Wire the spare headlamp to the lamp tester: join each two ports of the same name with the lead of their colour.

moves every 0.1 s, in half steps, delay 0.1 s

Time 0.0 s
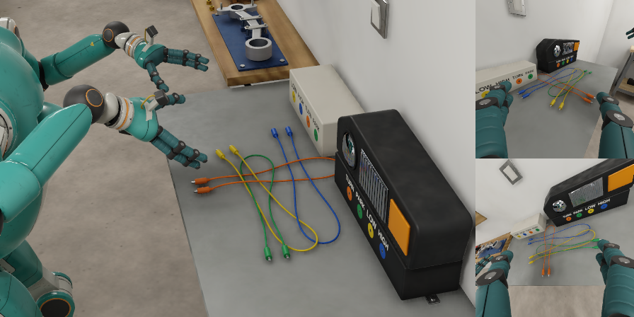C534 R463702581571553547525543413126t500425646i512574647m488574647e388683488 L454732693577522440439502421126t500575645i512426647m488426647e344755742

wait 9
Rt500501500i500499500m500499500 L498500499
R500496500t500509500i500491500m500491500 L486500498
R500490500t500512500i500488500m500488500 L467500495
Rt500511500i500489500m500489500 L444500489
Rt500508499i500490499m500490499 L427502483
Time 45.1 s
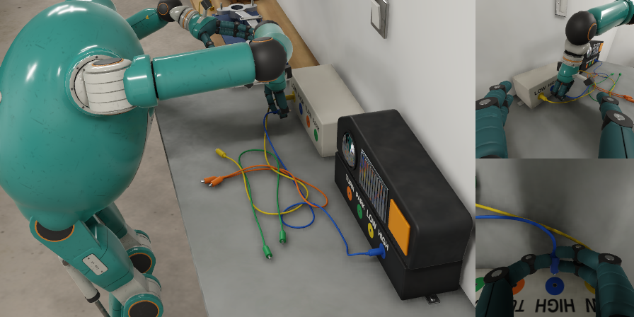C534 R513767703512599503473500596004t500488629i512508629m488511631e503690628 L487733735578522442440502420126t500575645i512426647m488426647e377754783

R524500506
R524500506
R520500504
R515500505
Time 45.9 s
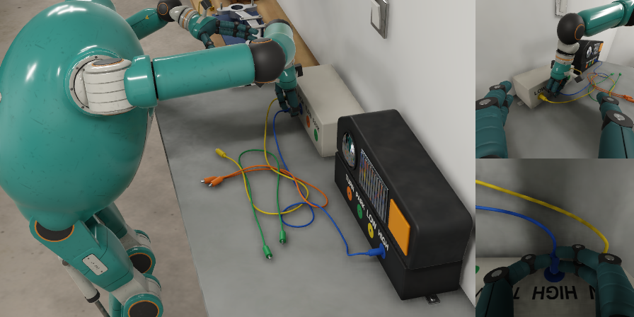C534 R521767705513599504474500597004t500488629i512508629m488511630e503692630 L486732734578522442440502420126t500575645i512426647m488426647e377754783

R526498505
R526498505
hold
hold
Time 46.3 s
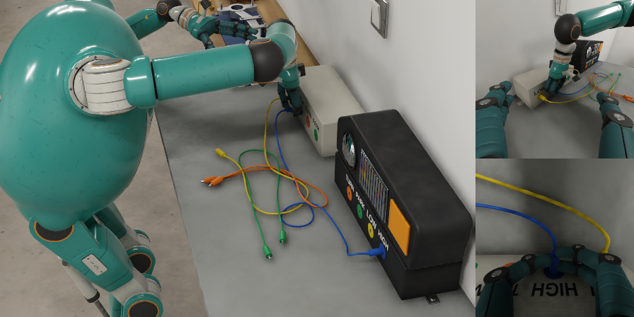C534 R522767705512599504474500596004t500488629i512508629m488510631e503693631 L486732734579522442440502420126t500575645i512426647m488426647e376754783

R514500502
R506498501
R502498501
R500500500
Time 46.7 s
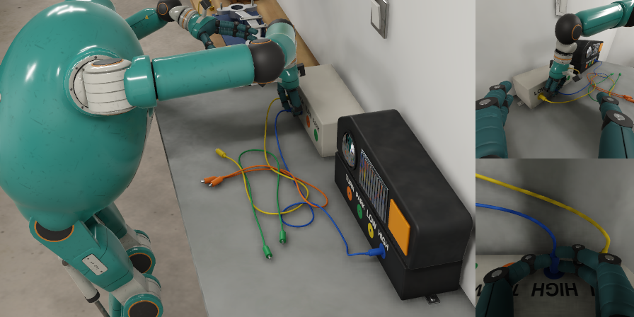C534 R522767705513599504474500597004t500488629i512508629m488510631e503692631 L486732734578522442440502420126t500575645i512426647m488426647e377754783

R498500499
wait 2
Rt500522483i500483489m500480487
Rt500511492i500493495m500490493
Rt500498500i500505500m500503499
Rt500492502i500510501m500508500
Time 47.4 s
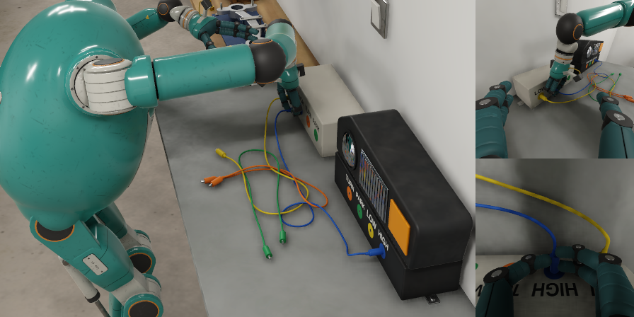C534 R522767705513599504474499597005t500488629i512509630m488511631e503692630 L487733735578522442440502420126t500575645i512426647m488426647e377754783

Rt500492502i500511501m500508500
R500500500498500499500t500492501i500508501m500507500
Rt500498499i500503500m500503500
R502498501500500500500m500501500
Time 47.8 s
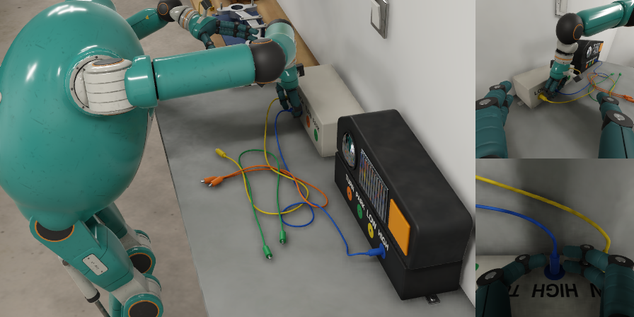C534 R521767705513599503474500597023t500479630i512519631m488519630e503692631 L487733735578522442440502420126t500575645i512426647m488426647e376754783

Ri500499500m500499500
Rt500501500
R496492498
R487478494
